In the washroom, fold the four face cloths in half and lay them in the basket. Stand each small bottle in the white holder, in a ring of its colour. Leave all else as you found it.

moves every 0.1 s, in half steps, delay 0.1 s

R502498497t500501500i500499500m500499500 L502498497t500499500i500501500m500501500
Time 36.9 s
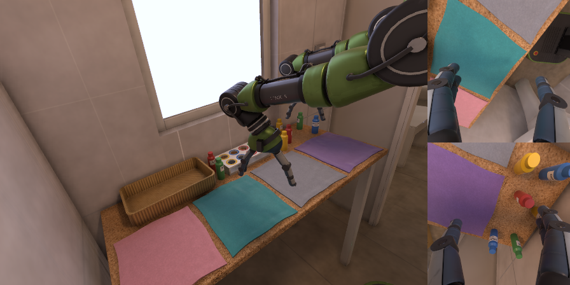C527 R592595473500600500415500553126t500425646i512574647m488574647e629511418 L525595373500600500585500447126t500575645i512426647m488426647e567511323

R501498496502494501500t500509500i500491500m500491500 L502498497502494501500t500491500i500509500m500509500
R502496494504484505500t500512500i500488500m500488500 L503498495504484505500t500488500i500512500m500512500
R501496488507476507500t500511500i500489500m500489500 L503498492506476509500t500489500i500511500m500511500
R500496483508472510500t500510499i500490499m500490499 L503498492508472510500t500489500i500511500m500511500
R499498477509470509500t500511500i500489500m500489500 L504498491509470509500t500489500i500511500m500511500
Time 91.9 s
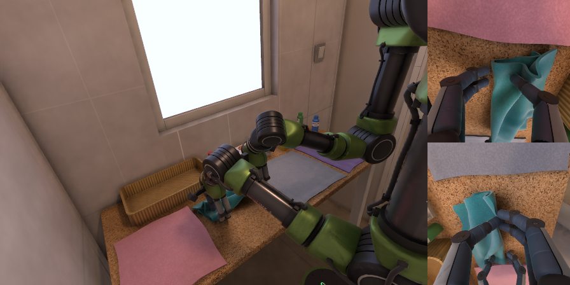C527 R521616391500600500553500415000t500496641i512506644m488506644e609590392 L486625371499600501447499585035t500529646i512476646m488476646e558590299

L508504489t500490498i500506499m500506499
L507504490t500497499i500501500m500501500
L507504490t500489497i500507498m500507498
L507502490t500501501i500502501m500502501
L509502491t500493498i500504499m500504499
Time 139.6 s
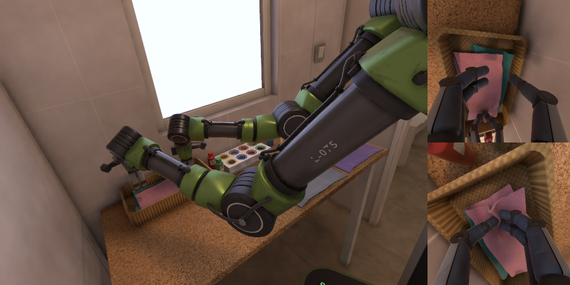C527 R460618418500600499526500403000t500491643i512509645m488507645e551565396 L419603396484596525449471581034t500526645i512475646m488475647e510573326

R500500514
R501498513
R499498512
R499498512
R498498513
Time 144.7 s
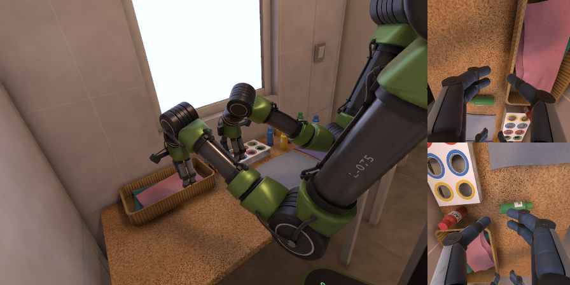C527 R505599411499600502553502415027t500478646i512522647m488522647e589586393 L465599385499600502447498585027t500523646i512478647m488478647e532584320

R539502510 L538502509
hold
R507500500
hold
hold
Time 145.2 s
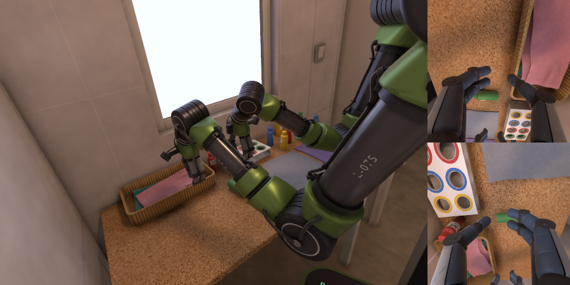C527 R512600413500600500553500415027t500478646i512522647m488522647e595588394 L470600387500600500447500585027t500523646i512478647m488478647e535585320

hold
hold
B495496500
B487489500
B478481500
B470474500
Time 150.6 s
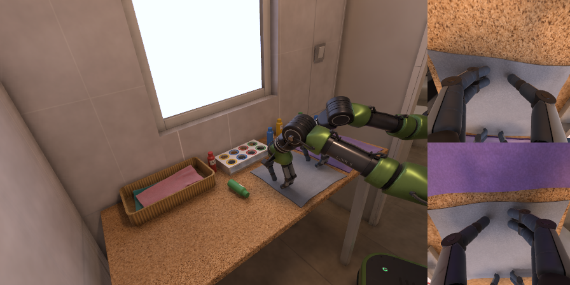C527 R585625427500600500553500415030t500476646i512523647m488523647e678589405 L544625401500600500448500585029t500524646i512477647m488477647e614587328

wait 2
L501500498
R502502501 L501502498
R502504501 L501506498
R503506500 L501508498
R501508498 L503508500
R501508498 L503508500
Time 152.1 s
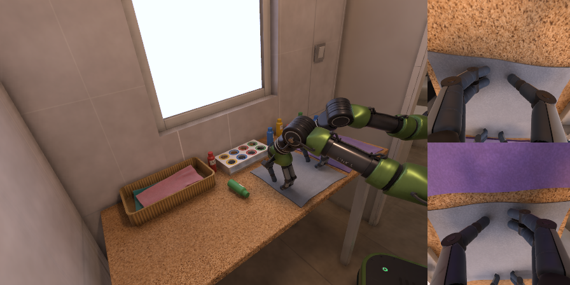C527 R585626427500600500553500415030t500476646i512523646m488523646e678589405 L544626401500600500448500585029t500524645i512477646m488477646e614587328

hold
Rt500503499i500499500m500499500 Lt500498500i500501500m500501500
R502504501t500508498i500495499m500495499 L500506500t500493498i500505499m500505499
R500504503t500512496i500491498m500491498 L500504503t500488497i500509498m500509498
R499504504t500512496i500490498m500490498 L499504504t500488496i500510497m500510497
R498504506t500509497i500491498m500491498 L498504506t500491497i500510497m500510497
R497502505t500506498i500492498m500493498 L495504507t500494498i500509498m500508498
R498502506t500504499i500493498m500493498
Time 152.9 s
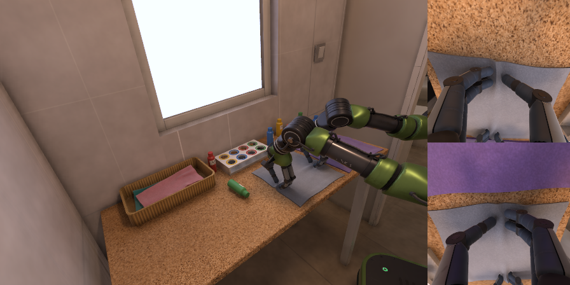C527 R585626427500600500553500415011t500488642i512517645m488517645e678589405 L543626401500600500448500585011t500513642i512483644m488485644e614587328

R498502506t500503500 L498502506t500496500m500504500
R498504506t500503500i500496499m500495499 L499502504t500496500i500505500m500504500
Ri500497500m500496500 L498504506
R497504505t500502500i500496500m500496500 L498504506t500496499i500506499m500504499
R496504509t500502500 L496504509i500507498m500505499
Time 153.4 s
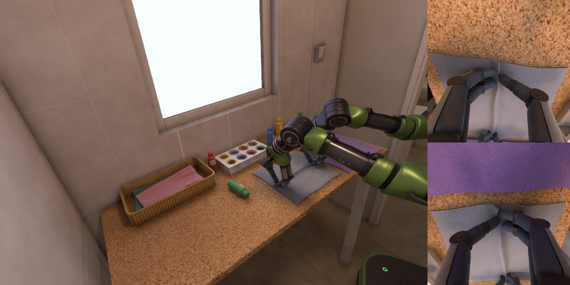C527 R584626428500600500553500415001t500493641i512511644m488511643e677589405 L543626402500600500447500585003t500508642i512487645m488489644e613586329

Rt500503499i500495499m500495499 Lt500496499
R497506508t500503499 Li500508498
Rt500503499m500494499
L498506503m500506498
Rt500503499i500495499 Lt500496498
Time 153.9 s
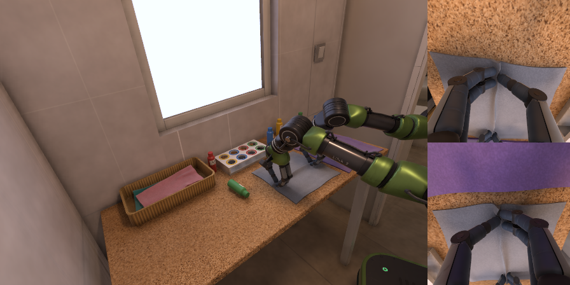C527 R584626429500600500553500415000t500494641i512510644m488512645e677589406 L542626403500600500447500585001t500507642i512488645m488489645e613586330

R499504504 L499504504i500508498
Rt500503499m500493498
Ri500494498
R500506503t500503499
hold
Rt500504499
Rm500493498
Ri500494498
Rm500492498
R502502501i500493498 L499500502502500501500
R500494500501498498500t500504498 L500494503
R501488498 L500486503502498501500
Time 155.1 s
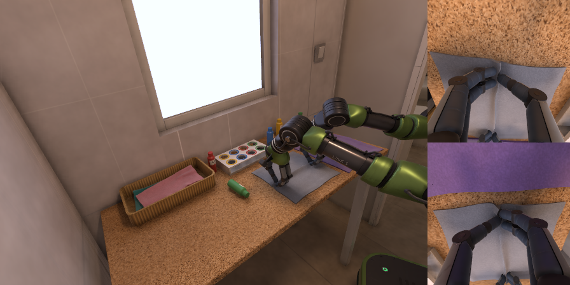C527 R584626429500600500553500415000t500495642i512510645m488511645e676589406 L542626403500600500447500585001t500507642i512488645m488490644e612586330

R501480498 L502476501
R502472497t500505498i500494498m500494498 L504470498t500495498
R503468495m500494498 L505468496m500505498
R502466497 L504468498
R501466498m500494498 L501466498m500505499
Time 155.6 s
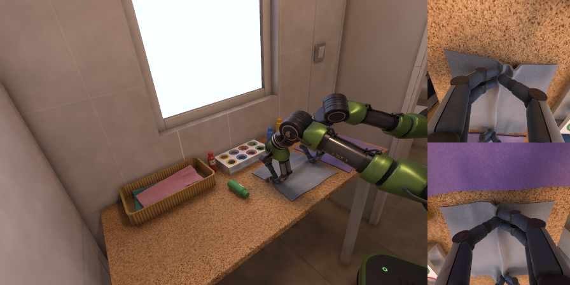C527 R583622429500600500553500415000t500495642i512507645m488508645e676589406 L542622404500600501447499585000t500507642i512491645m488491644e612586330

R500466500 L500464500
R501464498t500505498i500496499m500493498 L500464500
R501462498 L501462498i500506498m500506498
R502462497502500501500 L502462497502500501500
R501462496t500506498i500496498m500493497 L502460497t500494498
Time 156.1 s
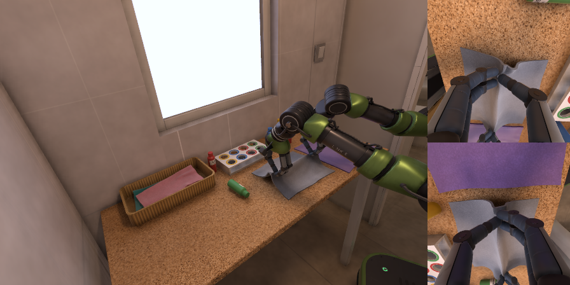C527 R583614429500600500553500415000t500496642i512505644m488507645e673589406 L542614403500600501447499585000t500507642i512491645m488491645e611586331

R499460494503500502500 L501460496503500502500
R498458496503500502500 L498458496503500502500
R496458495503500502500i500495499m500493497 L496458495503500502500i500506498
R497458493503500502500t500505498i500495498 L497458493503500502500m500506498
R496460492503500502500 L496460492503500502500
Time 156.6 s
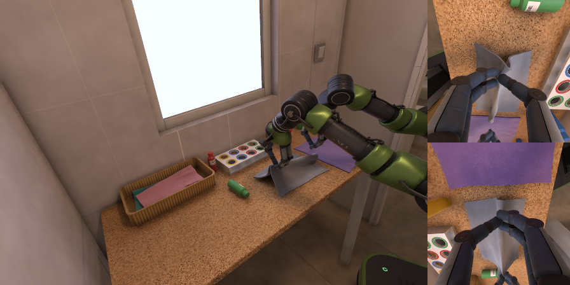C527 R583606428499600502553502415000t500498642i512505644m488505645e670588406 L542606403498600503447497585000t500507643i512491645m488491645e610585332

R497466493503500502500t500506498i500495498m500494498 L497466493
L498478496
Lt500493497
Rt500506497i500494497m500494497
Rt500503499i500496499m500496499
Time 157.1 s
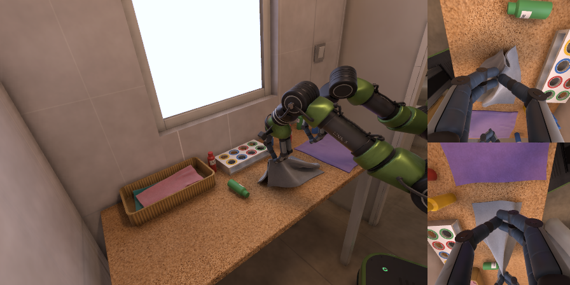C527 R582600427497600504553505415000t500498643i512505645m488505645e668587405 L541600402497600504447495585000t500507643i512492645m488492645e608584333

Rt500497502i500501501m500501501
hold
Rt500498501i500499500m500499500
Rt500500501
Rt500501500
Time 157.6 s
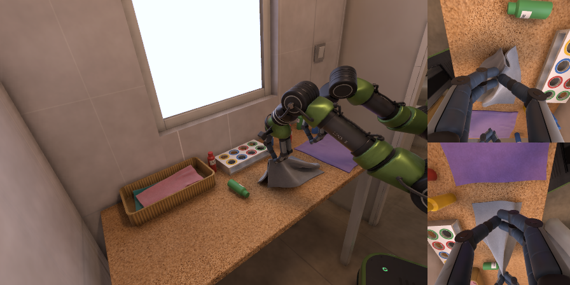C527 R582600427498600504553505415000t500496644i512506646m488506646e668587405 L541600402497600504447495585000t500507643i512492645m488492645e608584333

hold
hold
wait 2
R501502496t500499500i500499500m500500499
R499506492t500489502i500510501m500510501 L503500500
R496510488498500499500t500480502i500518501m500521501 L503502500
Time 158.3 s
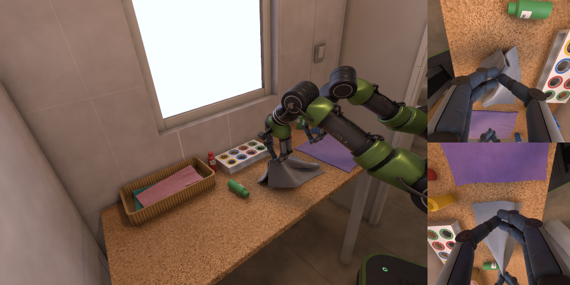C527 R582600427498600504553505415000t500496644i512506646m488506646e668587405 L541600402497600504447495585000t500507643i512492645m488492645e608584333

R498514486t500470501i500523501m500527501 L503504500498500499500
R496516485i500522500m500522500 L503504500
R496518485498500499500 L503506500
R496518485497500498500 L504508498498500499500
R496518485i500504500 L506508499
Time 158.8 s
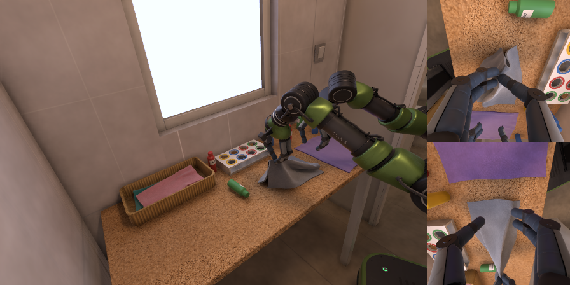C527 R581603424498600503553503415049t500466646i512531647m488533647e668587405 L541601402498600503447496585000t500507643i512492645m488492645e608584333

R495520487496500499500 L506508499498500499500
R496520488 L506510499
R497522491 L507512497498500499500
R497522491498502499500 L507512497
R496522492 L507512497497500500500
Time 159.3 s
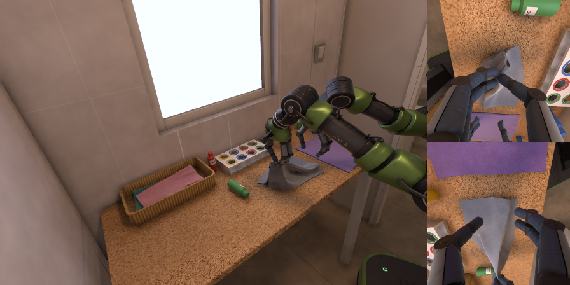C527 R580608421499600501553501415054t500464646i512535647m488535647e668587404 L542603402499600502447498585000t500507643i512492645m488492645e609585332

R496520492 L507512497
R496520492 L507514497498500499500
R497520493 L509514497
R499518494 L509514497498500499500
R501516496 L508512496
